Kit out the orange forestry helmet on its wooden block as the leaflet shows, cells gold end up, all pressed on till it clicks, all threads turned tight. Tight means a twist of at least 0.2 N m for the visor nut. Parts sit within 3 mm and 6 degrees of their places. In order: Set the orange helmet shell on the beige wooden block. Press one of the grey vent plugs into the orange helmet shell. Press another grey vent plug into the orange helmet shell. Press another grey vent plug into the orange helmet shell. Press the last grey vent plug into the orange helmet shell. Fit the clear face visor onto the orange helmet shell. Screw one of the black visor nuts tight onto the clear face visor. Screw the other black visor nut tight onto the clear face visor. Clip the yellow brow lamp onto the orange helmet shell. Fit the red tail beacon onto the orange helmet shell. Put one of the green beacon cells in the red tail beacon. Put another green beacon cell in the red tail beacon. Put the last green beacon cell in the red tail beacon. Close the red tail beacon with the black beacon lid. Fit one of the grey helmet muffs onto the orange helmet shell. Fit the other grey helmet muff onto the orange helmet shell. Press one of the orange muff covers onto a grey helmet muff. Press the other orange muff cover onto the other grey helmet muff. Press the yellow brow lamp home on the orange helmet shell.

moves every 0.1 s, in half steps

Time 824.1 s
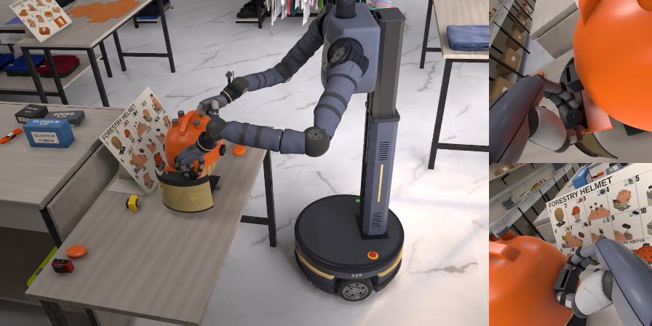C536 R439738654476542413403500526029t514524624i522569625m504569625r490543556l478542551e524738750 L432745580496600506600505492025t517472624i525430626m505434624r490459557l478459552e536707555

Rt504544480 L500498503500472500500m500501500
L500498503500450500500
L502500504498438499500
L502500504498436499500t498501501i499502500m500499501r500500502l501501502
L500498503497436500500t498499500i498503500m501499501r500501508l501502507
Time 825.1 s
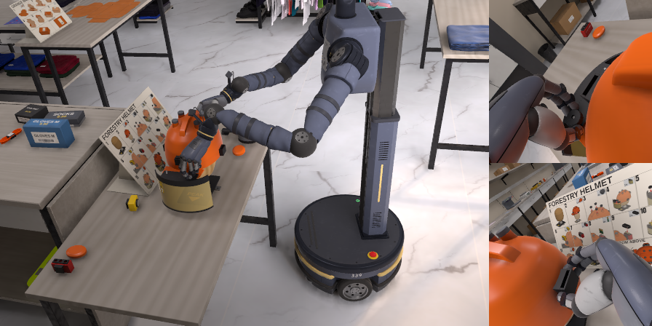C536 R439738654476542413403500526029t514524624i522568625m504569625r490543556l478542551e524738750 L432745580493600500571505571022t515471624i524433625m507435626r490460566l479461559e527714565

L502500501500504500500t502483495i499510498m499509496r500499498l500500498
L500500500500514500500t503475490i498515495m500514494r500500497
L500498500500530500500t502480493i498512496m500510496r500500497l501500497
L500498500500550500500r500500497
L500498500500562500500t501480493i498513496r500500497l501499498
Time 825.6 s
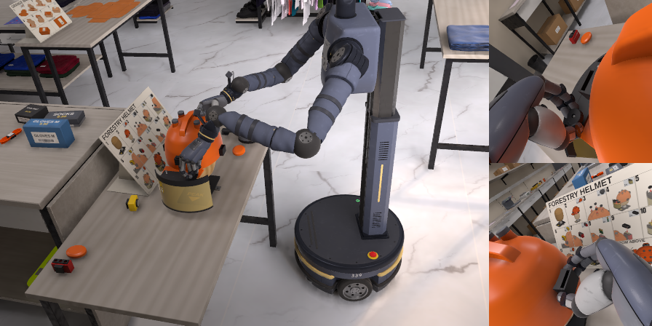C536 R439738654476542413404500526029t514524624i522568625m504569625r490543556l478542551e524738750 L432745580493600501584505554017t517468624i523434625m506438624r490460562l479461556e531712562

L500498500500564500500t500477491i498516495m500510496r500500497l501500498
L499500502502566501500t498474490i498518495m500510496r500500497l500500498
L499498504502566501500t497473489i498519494l500500498
L499498504502554501500r500499497l500500498e508480486
L499498504503536500500t495474489i498520493l500499498
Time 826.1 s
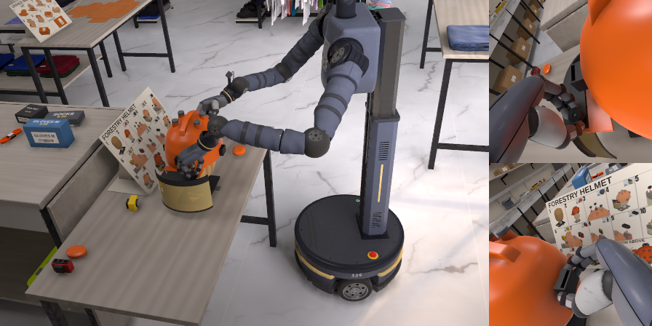C536 R439738654476542413404500526029t514524624i522568625m504569625r490543556l478542551e525738750 L432745579495600505600505500014t517466623i524433626m505441624r490460558l479460553e536707555

L501498508501520498500
Lt500476490m500505498r499499499l500499499
Rt503543480 Lt504477491i497521493m500505498l500499499
L503500510t508481493m500504499r499499499
Lt508483494i497518495m500503499
Lt504492498i499508498m500501500
Lt499500500i500500499m500499500
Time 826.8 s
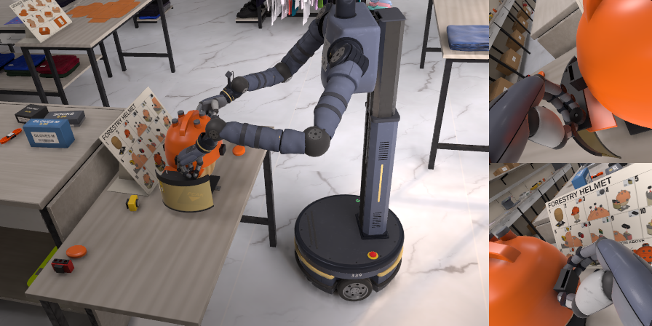C536 R439738654476542413404500526029t513524624i522569625m504569625r490543556l478542551e524738750 L432745578495600505600505491009t510464622i524434626m506444624r490458556l478459551e536706555

L503500510t499501500i500498500m500498500r500500501
Lt500502499i500497499m500497499
Lt500503500i500497500m500497500
Lt503507501i500496500m500492501r500500502l500501501
Lt505508501i500498500m501491501r500501504l500501503
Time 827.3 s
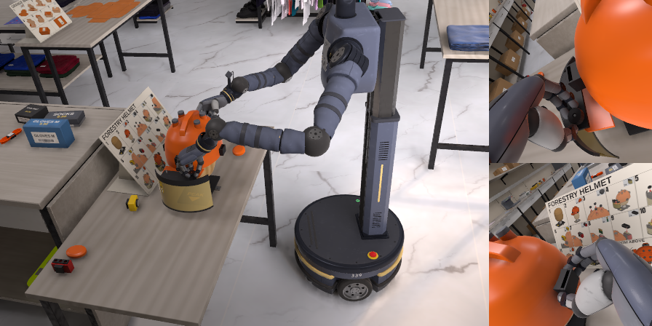C536 R439738654476542413404500526029t513524624i522568625m504569625r490543556l478542551e525738750 L432745579496600505599505491019t509468623i524429625m505438624r490458557l478459551e536706555

Lt505506501i500501500m501491501
Lt503503501i500503500m501494501r501503504l501501505
Lt502501501m500499501r500502503
Lt501501501r500501503l500500503
Lm500502500l500500502
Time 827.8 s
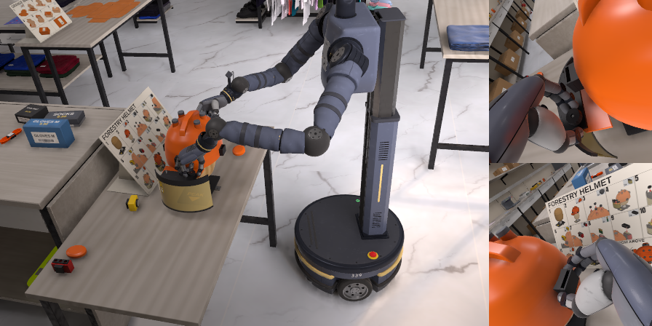C536 R439738654476542413404500526029t513524624i522568625m504569625r490543556l478542551e525738750 L432745580496600506599505491029t514474624i524431625m506430626r490461563l478460557e536707555

L500500500500494500500m500502500l500500502
L500500500500486500500r500499501
L502500501500470500500r500499501
L500500503500452500500t501500500r500499501
L500500503500440500500r500499501
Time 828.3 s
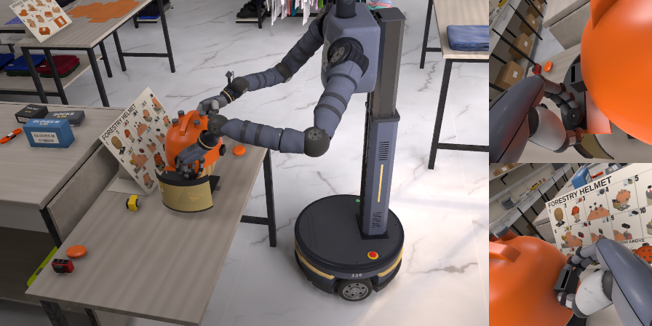C536 R439738654476542413404500526029t513524624i522568625m504569625r490543556l478542551e525738750 L432745580495600505599505513028t514475625i524431625m506432625r490460565l478460559e536708556

L500500503500436500500t501499500i500501500
L500500503497434500500t500499500r500500501
L499500504498434499500m500501500
L499500504498448499500t500495500i500505500m500505500
L500500503498466499500t500495500i500505500m500505500
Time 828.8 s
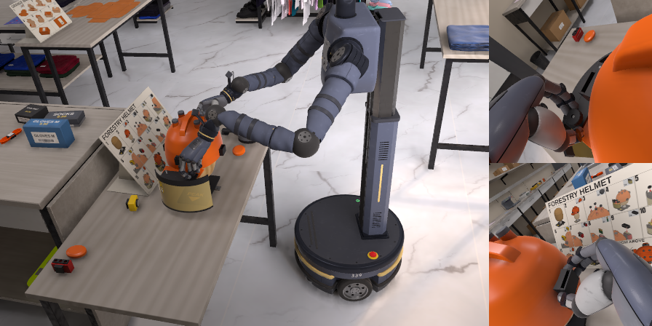C536 R439738654476542413404500526029t513524624i522568625m504569625r490543556l478542551e525738750 L432745580493600501576505565025t515473625i524433626m506434626r490460566l478460559e528713564

L502500501500482500500t500495500i500506500m500506500
L502500501500494500500t500494499i499504499m500503499
L500500500498504499500t502483494i498509497m500508496r500500497l501500498
L500500500498514499500t503472489i497514495m499513494
L501500498500530500500t503474489i498513495m499512494r500500497l501500497
